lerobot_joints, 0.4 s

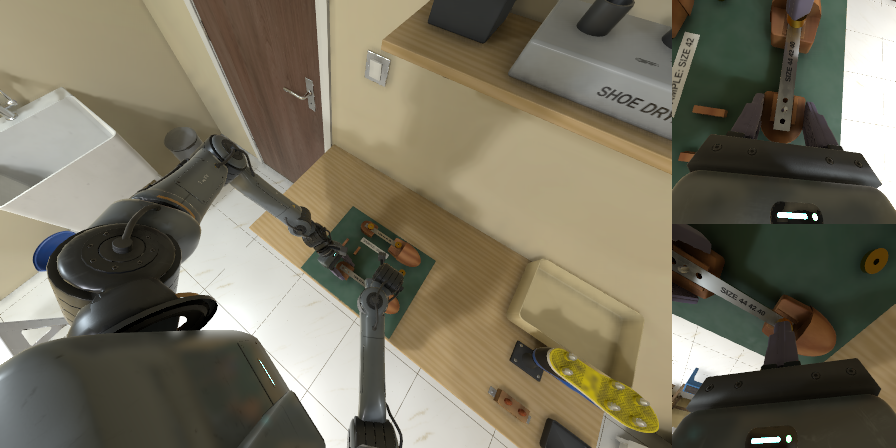R joints 8 -9 -45 77 32 -89 136, 384 44 65, 0 0 -100, 84 -54 0, 0. L joints 52 52 -116 92 -3 8 -139, 354 172 35, 15 -67 -73, -98 -22 0, 55. Torso joints 592. Base. Camera 199 46 903, 26 32 -91, 77 -64 0
{"right_j1.pos": 8.0, "right_j2.pos": -8.6, "right_j3.pos": -44.5, "right_j4.pos": 77.4, "right_j5.pos": 32.5, "right_j6.pos": -89.1, "right_j7.pos": 135.7, "right_grip.pos": 0, "left_j1.pos": 51.7, "left_j2.pos": 51.7, "left_j3.pos": -115.9, "left_j4.pos": 91.6, "left_j5.pos": -3.3, "left_j6.pos": 8.1, "left_j7.pos": -138.9, "left_grip.pos": 58, "t1.pos": 592.4, "forward.pos": 0.0, "left.pos": 0.0, "turn_left.pos": 0.0}

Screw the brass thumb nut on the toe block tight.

{"right_j1.pos": 7.8, "right_j2.pos": -7.0, "right_j3.pos": -43.6, "right_j4.pos": 80.4, "right_j5.pos": 19.8, "right_j6.pos": -90.9, "right_j7.pos": 117.9, "right_grip.pos": 30, "left_j1.pos": 51.7, "left_j2.pos": 51.7, "left_j3.pos": -115.9, "left_j4.pos": 91.6, "left_j5.pos": -3.3, "left_j6.pos": 8.2, "left_j7.pos": -138.9, "left_grip.pos": 48, "t1.pos": 592.4, "forward.pos": 0.0, "left.pos": 0.1, "turn_left.pos": 0.0}
